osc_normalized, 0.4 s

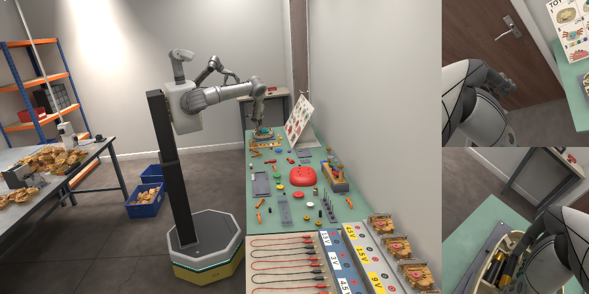R 592 218 50, 0 0 -100, 33 94 0, 30, tips 13 17 134, 16 78 135, 7 49 68, -11 47 60. L 499 454 377, 0 0 -100, -100 0 0, 104, tips 9 10 133, 25 -112 135, 7 -113 135, -11 -113 131. Base. Camera -144 -1706 807, 20 90 -38, 95 -27 -15

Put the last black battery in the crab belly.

[-0.002, 0.000, -0.040, 0.000, 0.000, 0.000, 0.72, -0.006, 0.005, -0.005, 0.000, 0.000, 0.000, 0.000, 0.000, 0.000, 0.000, 0.000, 0.000, 0.000, 0.000, 0.000, 0.000, 0.000, 0.000, -1.00, 0.000, 0.000, 0.000, 0.000, 0.000, 0.000, 0.000, 0.000, 0.000, 0.000, 0.000, 0.000, 0.000, 0.000, 0.000]
